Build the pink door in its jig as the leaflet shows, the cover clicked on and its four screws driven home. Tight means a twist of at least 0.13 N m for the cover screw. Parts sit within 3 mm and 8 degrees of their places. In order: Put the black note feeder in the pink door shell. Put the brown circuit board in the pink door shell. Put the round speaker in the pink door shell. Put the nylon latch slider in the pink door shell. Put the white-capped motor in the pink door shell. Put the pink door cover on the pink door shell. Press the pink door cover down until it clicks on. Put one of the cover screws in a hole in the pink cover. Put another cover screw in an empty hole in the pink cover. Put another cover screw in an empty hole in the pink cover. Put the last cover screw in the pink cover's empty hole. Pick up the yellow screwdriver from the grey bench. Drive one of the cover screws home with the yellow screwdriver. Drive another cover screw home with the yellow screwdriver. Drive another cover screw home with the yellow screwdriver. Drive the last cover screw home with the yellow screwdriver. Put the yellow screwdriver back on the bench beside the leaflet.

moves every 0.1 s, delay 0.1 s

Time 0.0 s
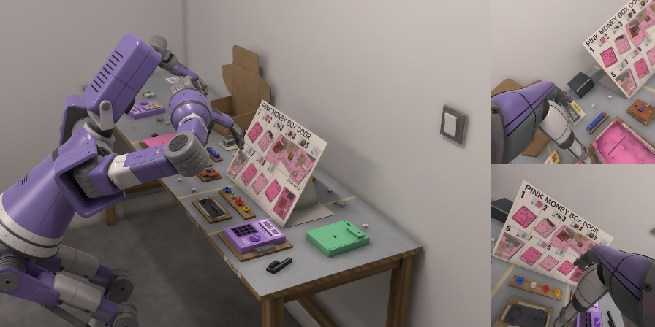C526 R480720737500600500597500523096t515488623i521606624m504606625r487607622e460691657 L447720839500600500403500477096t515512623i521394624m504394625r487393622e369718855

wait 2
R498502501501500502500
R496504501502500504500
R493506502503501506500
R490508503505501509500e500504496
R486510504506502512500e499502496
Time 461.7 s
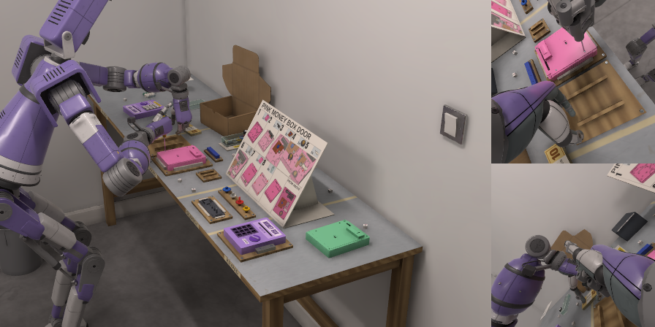C526 R419739851483495598598491517000t566595580i523544559m505542550r488541548e403743727 L429763876470582549457443570018t515476624i515430625m507457574r490460566e370721898

hold
hold
R499502500
R499505500
R499506501
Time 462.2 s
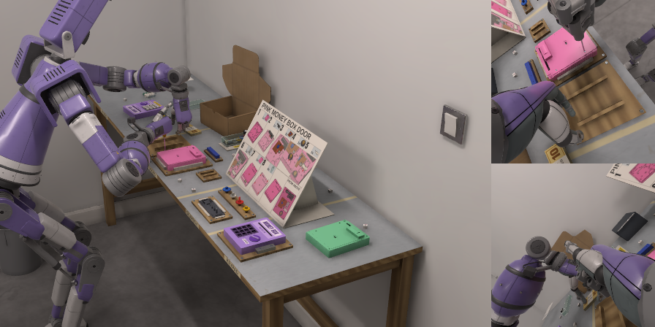C526 R418739851483494598598490517000t566595580i523544559m505542550r488541547e402744727 L429763876470582549457443570018t515476624i515430625m507457574r490460566e370721898

R499506501
hold
hold
hold
R502505500502505502500
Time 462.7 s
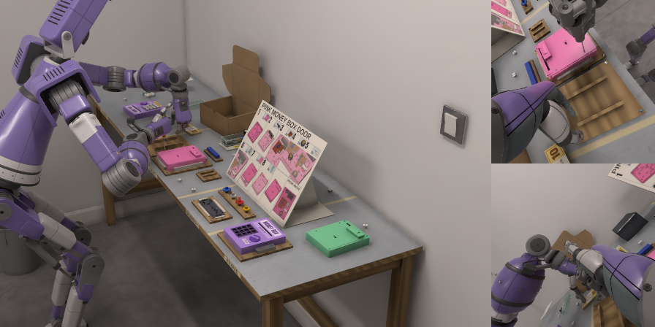C526 R418740851483496598598490517000t566595580i523544559m505542551r488541547e402743727 L429763876470582549457443570018t515476624i515430625m507457574r490460566e370721898

R504505501502511501500
R506505501502517501500
R509505501502522502500
R512505501502528502500
R513505501502532501500
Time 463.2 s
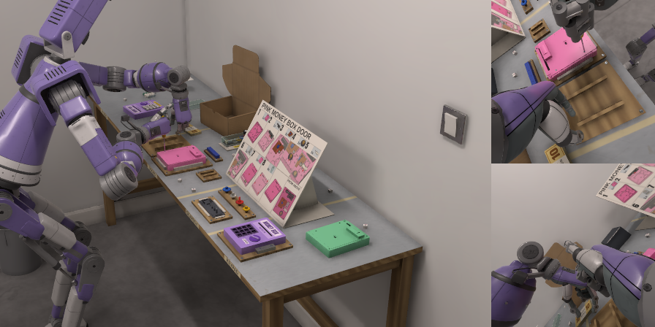C526 R423740852515496599598489485000t566595580i523544559m506542550r488541547e396753736 L429763876470582549457443570018t515476624i515430625m507457574r490460566e370721898

R515505499502536501500e469534549
R516505497503538501500e469529556
R516505495503540500500e469523560
R515505493503540500500e471515561
R513505490502540500500e476507560
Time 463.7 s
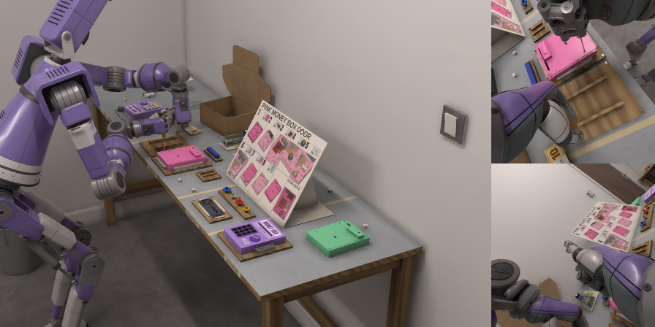C526 R433740848573495568568489427000t566595580i523544559m506542550r488541547e381766764 L429763876470582549457443570018t515476624i515430625m507457574r490460566e370721898

R512505488502539500500e482500557
R510505488502536499500e492495551
R507505489502530499500e506490540
R504505490502524499500e514488529
R503505492502518499500e512490520
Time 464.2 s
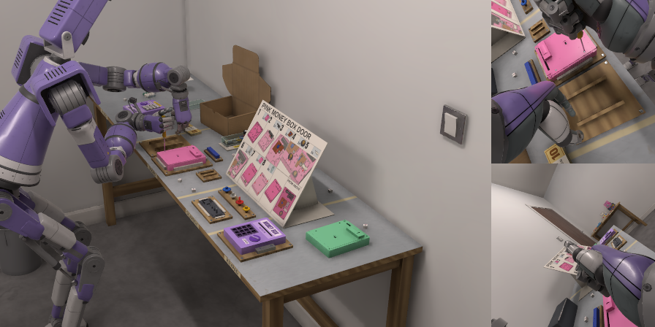C526 R439740841598496521520489403000t566594580i523544559m506542550r488541547e378764784 L429763876470582549457443570018t515476624i515430625m507457574r490460566e370721898

R502505496502510499500e506495511
hold
R500505499501502498500
hold
hold
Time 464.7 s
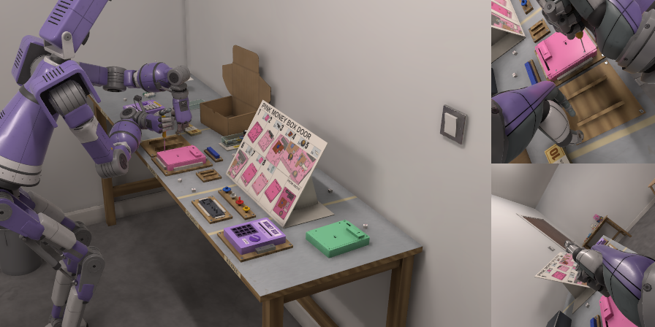C526 R439740839600496509508490401000t566594580i523544559m506542550r488541548e382761790 L429763876470582549457443570018t515476624i515430625m507457574r490460566e370721898

R499500499
R499496499501498498500
R497494505501483497500e497507479
R494495512501467498500e492513458
R489497515501454499500e500511437
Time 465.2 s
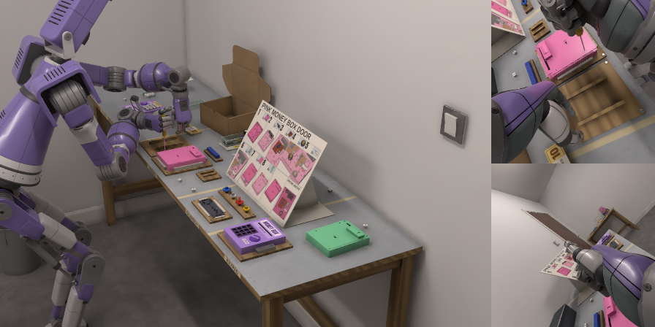C526 R438738842595495532531490405000t566595580i523544559m505542550r488541547e380764781 L429763876470582549457443570018t515476624i515430625m507457574r490460566e370721899

R484499517500445499500e517502421
R480500514500441499500e532486411
R478500510500442500500e542469412
R477499505500446500500
R478500502500449500500
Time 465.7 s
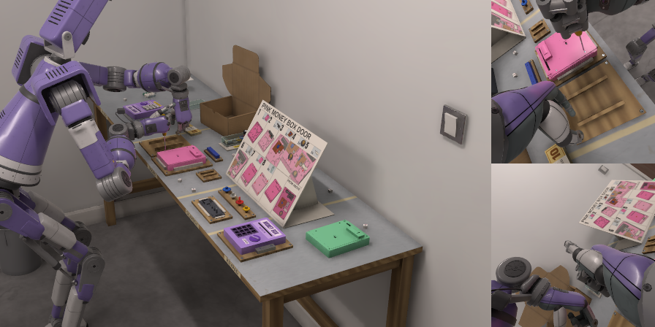C526 R425737851525493597596490475000t566595580i523544559m505542550r488541547e396755740 L429763876470582549457443570018t515476624i515430625m507457574r490460566e370721898

R484502499499461500500
R490504497499474500500
R495503498499486500500
hold
R501499500500499500500
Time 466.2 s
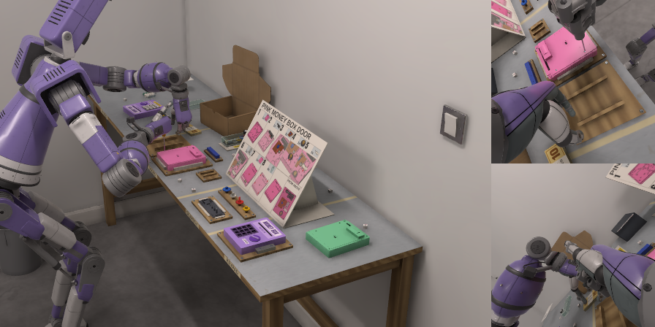C526 R418739851483494598598491516000t566595580i523544559m505542550r488541547e402743727 L429763876470582549457443570018t515476624i515430625m507457574r490460566e370721898

R501500500
hold
hold
R500502500
R500504500
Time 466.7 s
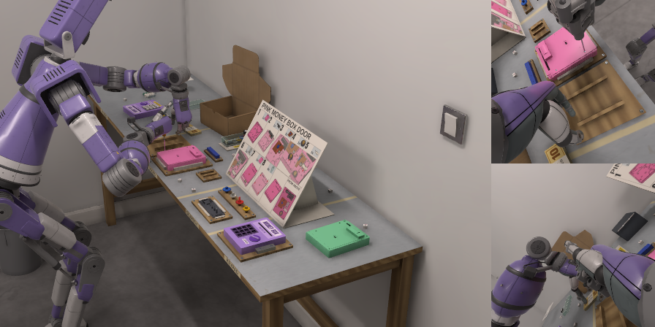C526 R418739851483494598598491516000t566595580i523544559m505542550r488541547e402743727 L429763876470582549457443570018t515476624i515430625m507457574r490460566e370721898

R500505501499500499500
R499504501
R499504500500500500500
hold
R501503500
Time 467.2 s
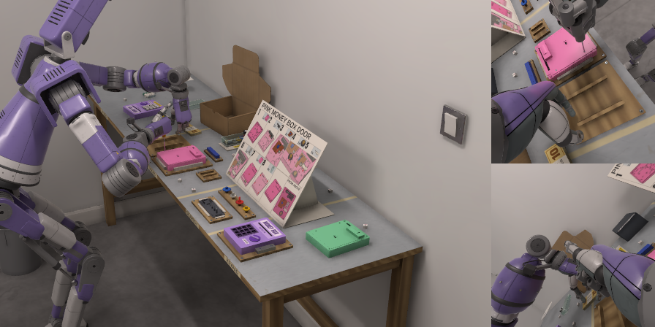C526 R418740851483495598598489517000t566595580i523544559m505542550r488541547e402744727 L429763876470582549457443570018t515476624i515430625m507457574r490460566e370721898

hold
R501503500501501501500
R502503500501505501500
R504503500501510501500
R507503501501516501500
R509503501501522501500
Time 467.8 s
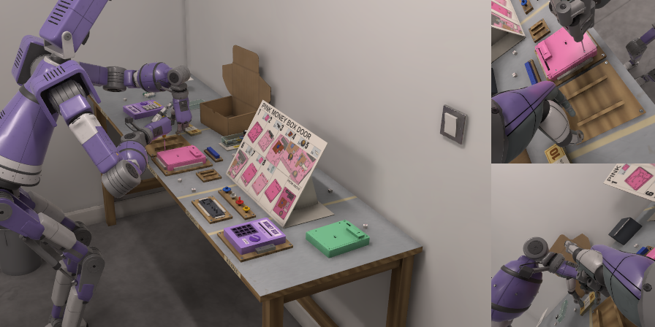C526 R420740851496496600599489503000t566595580i523544559m505542550r488541547e400747730 L429763876470582549457443570018t515476624i515430625m507457574r490460566e370721898

R511503501501528501500
R513503501502533501500e474534541
R514503499502535500500e471532549
R515503497501537500500e469529555
R516503494501540501500e468524560
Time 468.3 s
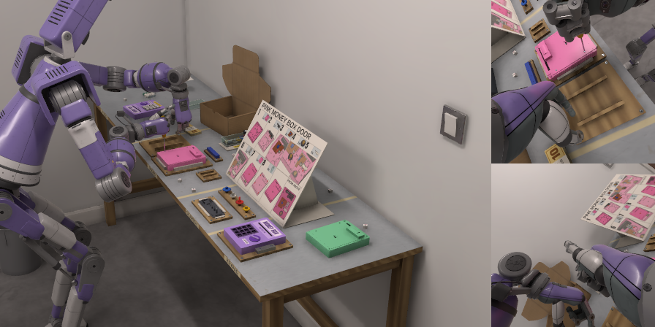C526 R428740851545495589589489455000t566595580i523544559m505542550r488541547e391759745 L429763876470582549457443570018t515476624i515430625m507457574r490460566e370721898

R515503492501540501500e472515561
R513503490502539500500e477507559
R511503489502538499500e482501557
R509503489501535500500e492495550
R507504489501532500500e506489542
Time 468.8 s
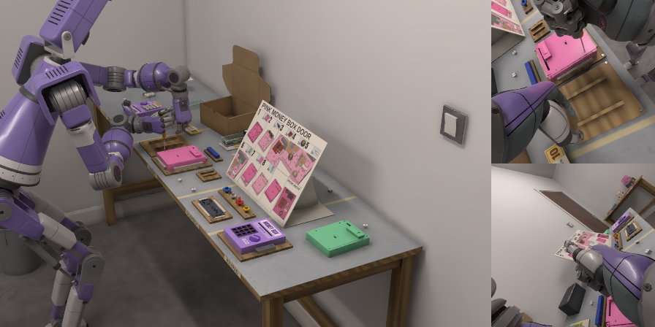C526 R438740843594496535534489407000t566595580i523544559m505542550r488541547e378765780 L429763876470582549457443570018t515476624i515430625m507457574r490460566e370721898

R505503490501524499500e514488529
R503503492501518499500e510491520
R502503495501510499500
R501503498
hold
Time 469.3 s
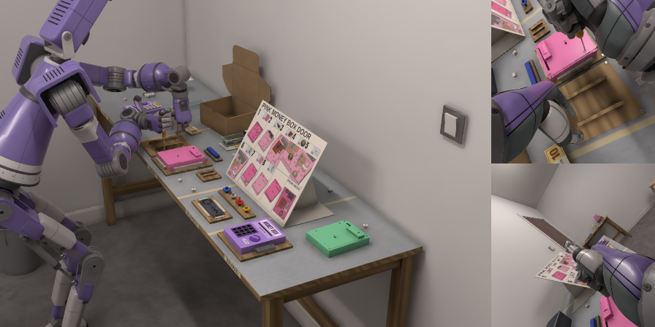C526 R439740839600496509508490401000t566595580i523544559m505542550r488541547e382761789 L429763876470582549457443570018t515476624i515430625m507457574r490460566e370721898

hold
R500499499
R499495500501498498500
R497494506501484498500
R494496512500467499500e491513458
R489498515500453500500e498512436
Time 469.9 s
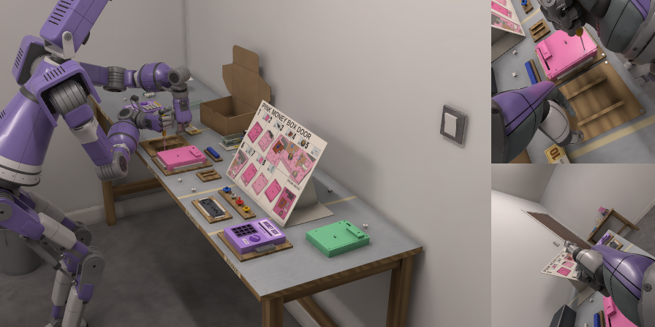C526 R438738842595495531531490405000t566595580i523544559m505542550r488541547e381764781 L429763876470582549457443570018t515476624i515430625m507457574r490460566e370721898

R484499516500445500500e515502421
R480500514500443499500e532487413
R478500511500443499500e541470414
R477499506500445500500e543456421
R478500501500449500500e538450434
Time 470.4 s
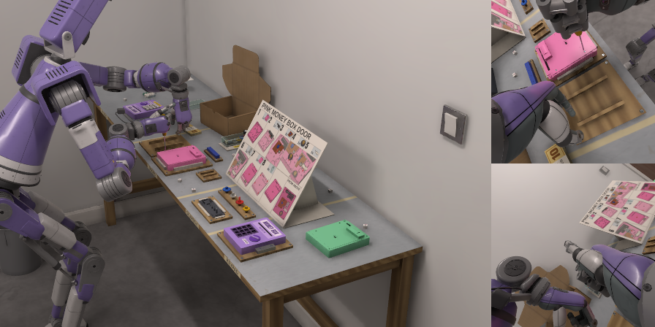C526 R425738852525494597596490474000t566595580i523544559m505542550r488541547e396755740 L429763876470582549457443570018t515476624i515430625m507457574r490460566e370721898

R484502498500461501500
R490504497499473501500
R495503498499486500500
R499501499500495499500
hold
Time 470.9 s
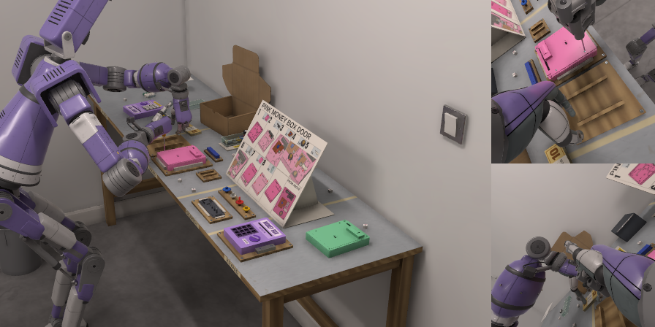C526 R418739851483494598598490516000t566595580i523544559m505542550r488541547e402743727 L429763876470582549457443570018t515476624i515430625m507457574r490460566e370721898

hold
R500502500
R500504501500500500500
R500505501
R499505501
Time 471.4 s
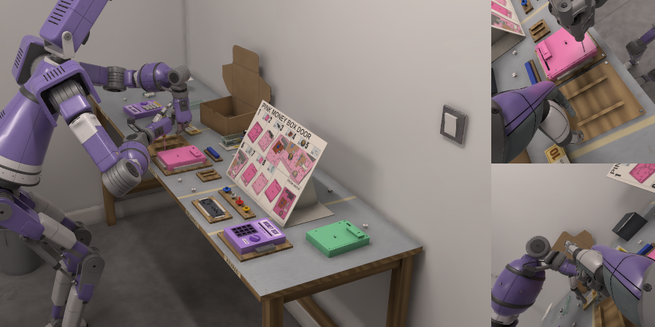C526 R418739851483494598598490516000t566595580i523544559m505542550r488541547e402744727 L429763876470582549457443570018t515476624i515430625m507457574r490460566e370721898

R499505500
hold
hold
R504504501501507501500
R507504501502514501500
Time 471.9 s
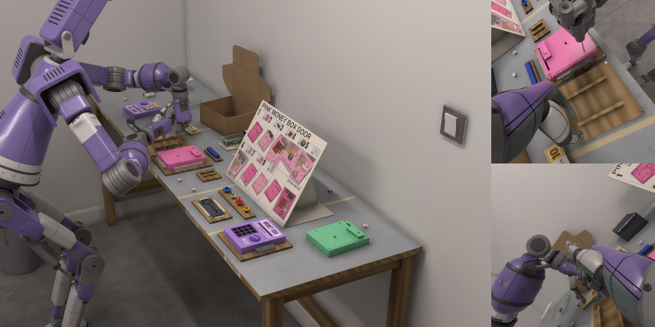C526 R419740851486496599599489513000t566595580i523544559m505542550r488541547e402744728 L429763876470582549457443570018t515476624i515430625m507457574r490460566e370721898

R509504501502520501500
R510504501502523501500
R509504501502521502500
R507505501502517502500
R504505500502511501500
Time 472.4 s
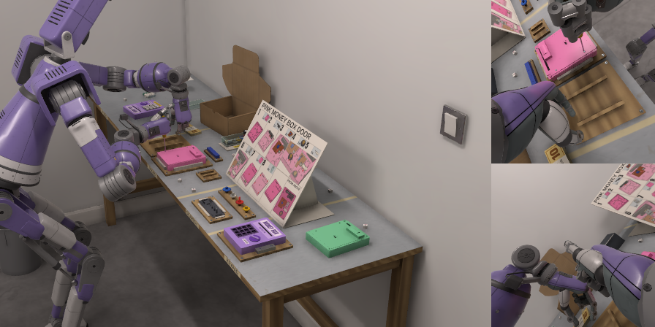C526 R424740852518495598598489482000t566595580i523544559m505542550r488541547e396753736 L429763876470582549457443570018t515476624i515430625m507457574r490460566e370721898

hold
R501505500
hold
R501505500502501501500
R503504500502507501500
R506504500502514501500e489513520
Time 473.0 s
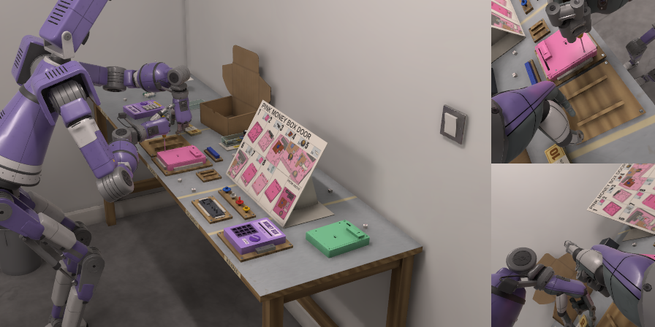C526 R425740851526496597596489474000t566595580i523544559m505542550r488541547e393757741 L429763876470582549457443570018t515476624i515430625m507457574r490460566e370721898

R509504499502520500500
R509504499502522500500
R508504498502522500500
R507504497502518500500
R504504498502511500500
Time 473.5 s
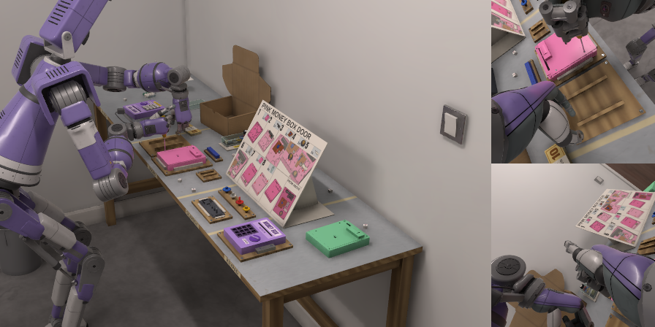C526 R431740850557496582582489443000t566595580i523544559m505542550r488541547e385764755 L429763876470582549457443570018t515476624i515430625m507457574r490460566e370721898

hold
hold
hold
R503505499502507500500
R507505497502514500500
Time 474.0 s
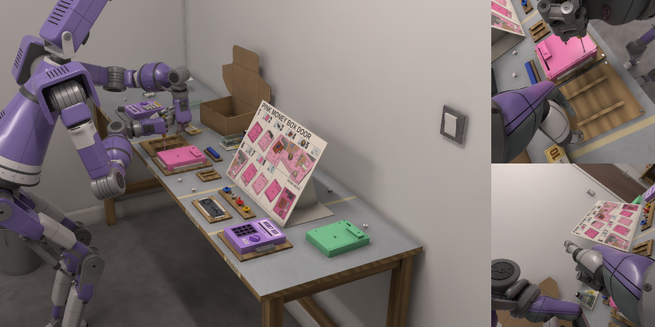C526 R432740850562495578577489438000t566595580i523544559m505542550r488541547e383765758 L429763876470582549457443570018t515476624i515430625m507457574r490460566e370721898

R508505495501520499500e489504530
R508504494501523499500e490503533
R507504494502521499500e491501531
R505504494502518499500
R503504496502511499500
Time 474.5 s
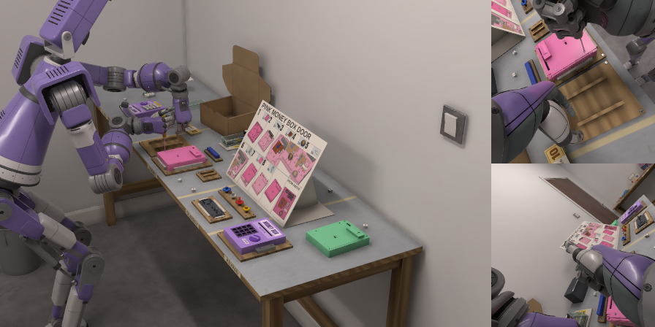C526 R436740846585496553552489415000t566595580i523544559m506542550r488541547e378766773 L429763876470582549457443570018t515476624i515430625m507457574r490460566e370721898

hold
hold
hold
R502504497501508499500
R504504495501515499500
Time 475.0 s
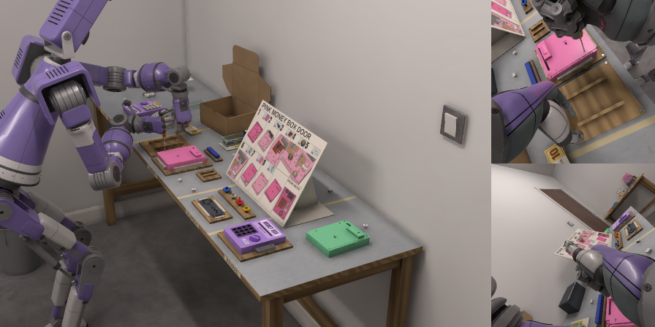C526 R437740844590496544544490411000t566595580i523544559m506542550r488541547e377766776 L429763876470582549457443570018t515476624i515430625m507457574r490460566e370721898

R505504493501520498500e501495525
R505504492501521498500e511491525
R504504492501520499500e516489523
R503505493501517499500e513490519
R502504495501511498500
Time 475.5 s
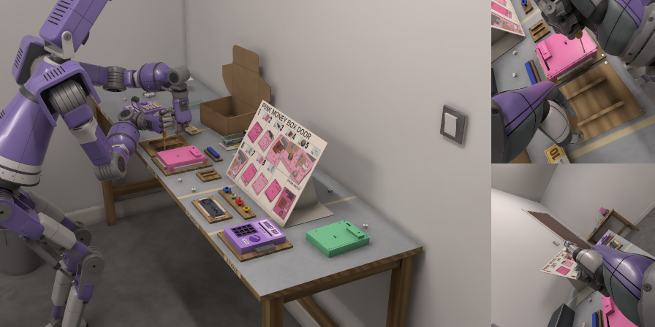C526 R440740840599496513512489401000t566595580i523544559m506542550r488541547e382762788 L429763876470582549457443570018t515476624i515430625m507457574r490460566e370721898

hold
hold
hold
R499500499
R497496499501498498500
R495494505501484498500e496508479
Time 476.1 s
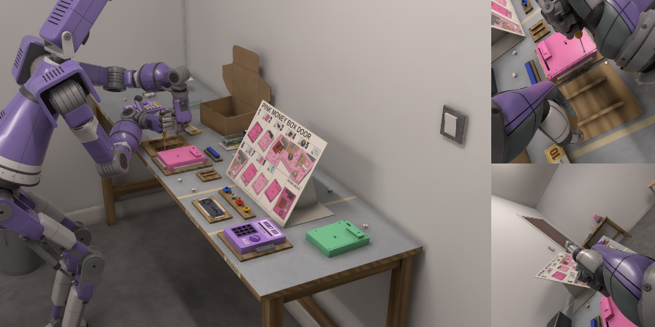C526 R440740839600496509509490401000t566595580i523544559m505542550r488541547e382761789 L429763876470582549457443570018t515476624i515430625m507457574r490460566e370721898

R494495512500467499500e491514459
R490497515500454499500e500512437
R484499517500445499500e517501421
R480500514500442499500e532486412
R477500511500442500500e541469413
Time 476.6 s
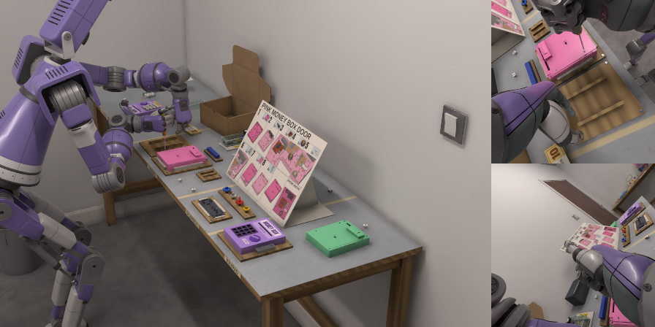C526 R433738848569494573572490431000t566595580i523544559m505542550r488541547e387763756 L429763876470582549457443570018t515476624i515430625m507457574r490460566e370721898

R477500506500445500500e543456421
R478500501500450500500e538451435
R484502498500461500500
R490503497500473501500
R495503498499485500500
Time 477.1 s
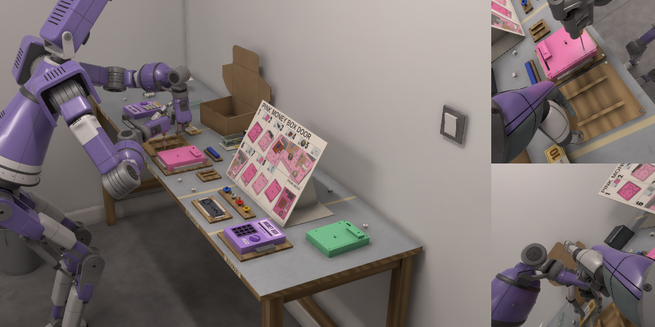C526 R420738851496494600599490503000t566595580i523544559m505542550r488541547e401746730 L429763876470582549457443570018t515476624i515430625m507457574r490460566e370721898

hold
hold
hold
hold
R500503500
R500505500
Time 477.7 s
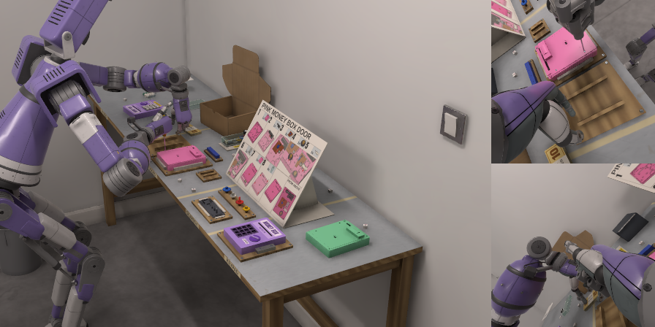C526 R418739851483494598598490517000t566595580i523544559m505542550r488541547e402743727 L429763876470582549457443570018t515476624i515430625m507457574r490460566e370721898

R499506501
R499505501500501500500
R502505502500506501500
R505505502501512501500
R507505502501518501500
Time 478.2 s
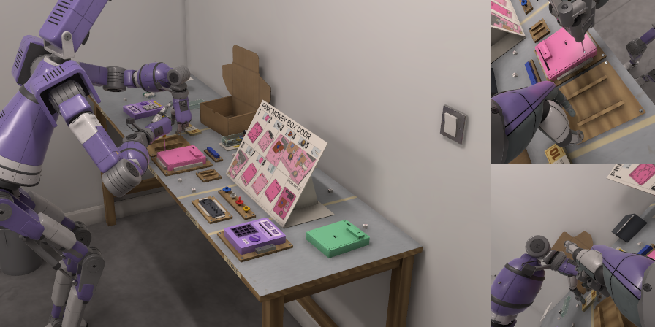C526 R419740851486495599598489513000t566595580i523544559m505542550r488541547e402744728 L429763876470582549457443570018t515476624i515430625m507457574r490460566e370721898

R509505502501522501500
R511505501502526502500
R513505500502528501500
R513505499502529501500
R513505498502530501500e474525543
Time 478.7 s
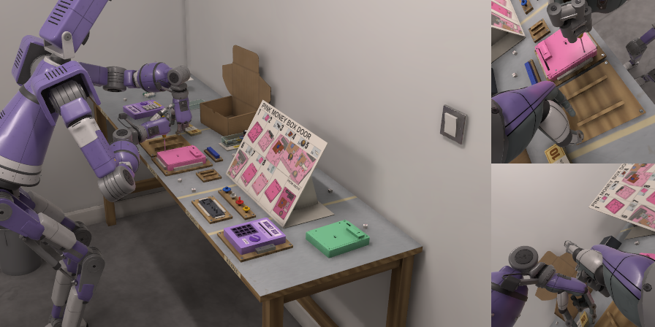C526 R426740851530496595595488470000t566595580i523544559m505542550r488541547e392759744 L429763876470582549457443570018t515476624i515430625m507457574r490460566e370721898

R512504497503530500500e476520545
R512504496503530500500e477516546
R512504494503530500500e478512546
R511504493502530500500e481508546
R509504492502530500500e484503544
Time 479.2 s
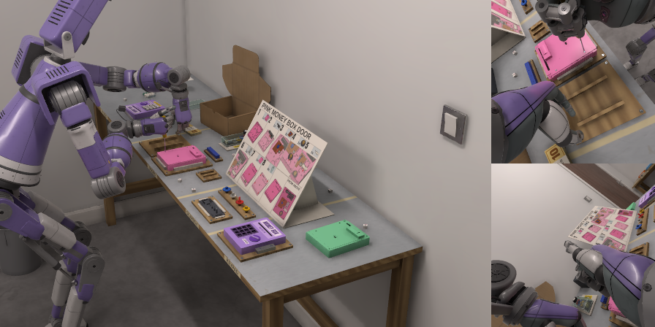C526 R434740848574496567566489426000t566595580i523544559m505542550r488541547e381766766 L429763876470582549457443570018t515476624i515430625m507457574r490460566e370721898

R509504491503530499500e487499544
R508503490503530499500e491496542
R507504490502528499500e501492538
R505503491502525499500e510489531
R504503493502519498500e513489522
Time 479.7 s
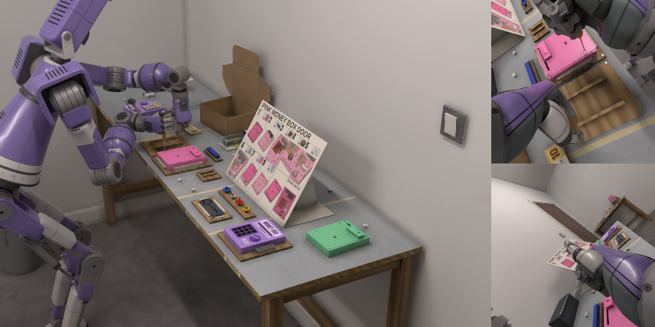C526 R439740841597496522522489403000t566594580i523544559m505542550r488541547e379763786 L429763876470582549457443570018t515476624i515430625m507457574r490460566e370721898

R502503496502512498500e509493513
hold
hold
R500503500
R500502500
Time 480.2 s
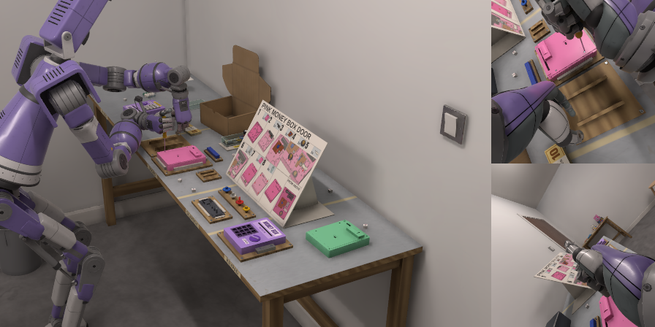C526 R440740839600496509508489401000t566594580i523544559m505542550r488541547e382761789 L429763876470582549457443570018t515476624i515430625m507457574r490460566e370721898

R499499500
R497495501501498498500
R495493506501483498500
R494495512501467499500e492513459
R490498515501454499500e498512439
R484499517501446499500e515501422
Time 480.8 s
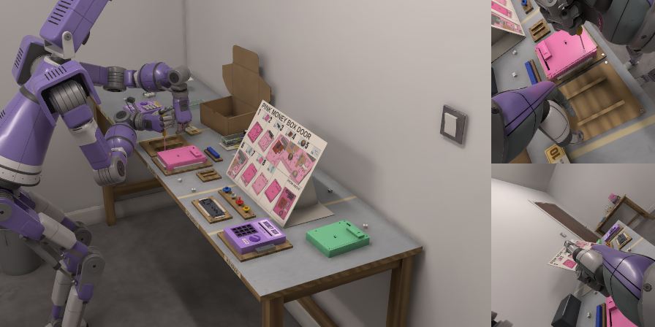C526 R437738845588495548547490413000t566595580i523544559m505542550r487541547e381766774 L429763876470582549457443570018t515476624i515430625m507457574r490460566e370721899

R479500514501442500500e532486412
R478500510500442500500e541469414
R477500505500445500500e543456421
R479500501500451500500
R484502498500462500500
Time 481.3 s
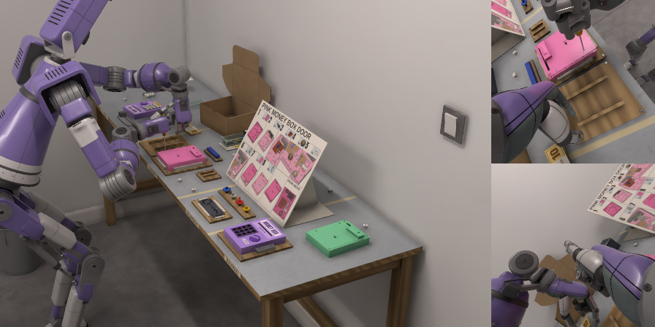C526 R422738852508494599599490491000t566595580i523544559m505542550r487541547e399750734 L429763876470582549457443570018t515476624i515430625m507457574r490460566e370721898

R489504498499473500500
R495503498499485500500
hold
hold
hold
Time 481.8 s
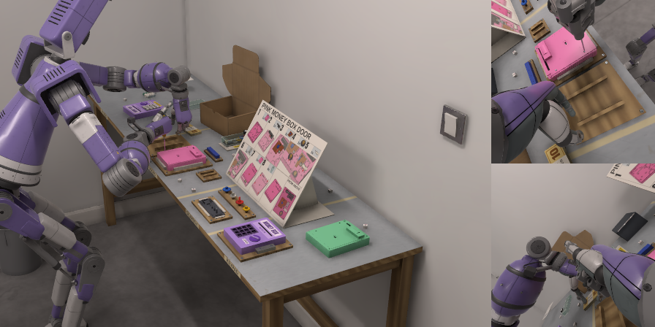C526 R418739851483494598598490517000t566595580i523544559m505542550r487541547e402743727 L429763876470582549457443570018t515476624i515430625m507457574r490460566e370721898

hold
R501501500500501500500
R501503501500502500500
R500505502
R500507503500502500500
R502506503500506500500
R505506502500512501500
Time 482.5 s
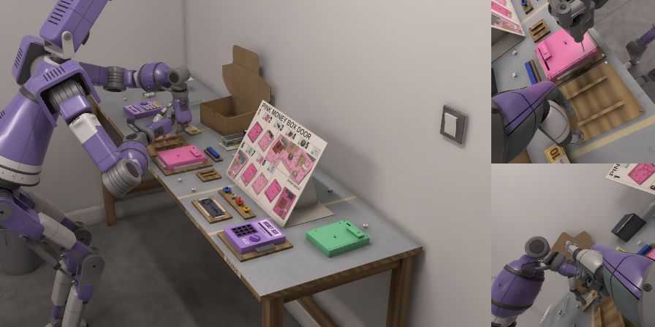C526 R419740851486495599599489513000t566595580i523544559m506542550r488541547e402745728 L429763876470582549457443570018t515476624i515430625m507457574r490460566e370721898

R509506502501519501500
R511506501502524501500
R512505500502529501500
R514505499502533501500
R515505498503534501500e471530547
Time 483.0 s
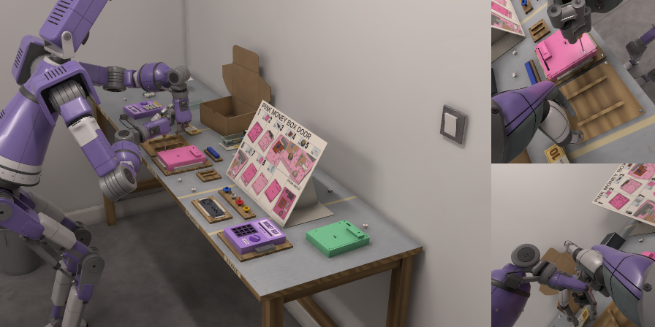C526 R425740852526496597596489474000t566595580i523544559m506542550r488541547e393758742 L429763876470582549457443570018t515476624i515430625m507457574r490460566e370721898

R514505496503535501500e472525551
R513505494503535500500
R513505493503535500500
R512505492502534500500
R510505490502534499500e484501551
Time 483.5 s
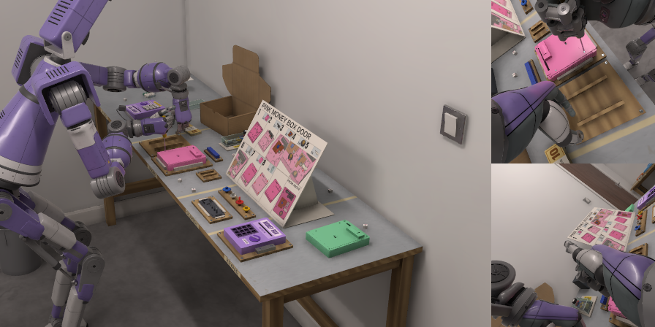C526 R435740848577496564563489423000t566594580i523544559m506542550r488541547e380766769 L429763876470582549457443570018t515476624i515430625m507457574r490460566e370721898

R508505489503533499500e490496547
R507505488503532499500e499492543
R506505489502528499500e509489535
R504505491502522498500e513488525
R502505494502513498500e509493513
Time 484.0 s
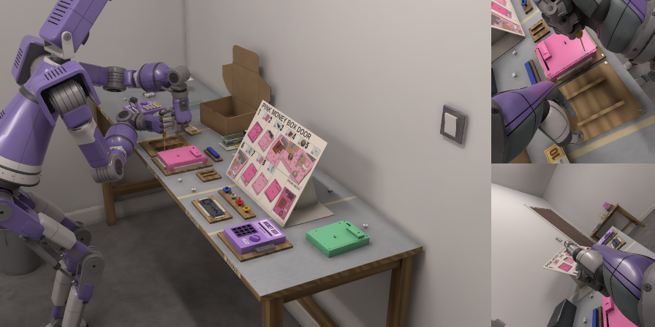C526 R439740840599497516515489402000t566594580i523544559m506542550r488541547e381762788 L429763876470582549457443570018t515476624i515430625m507457574r490460566e370721898

Re503498504
hold
hold
R499500499
R498496499501498497500
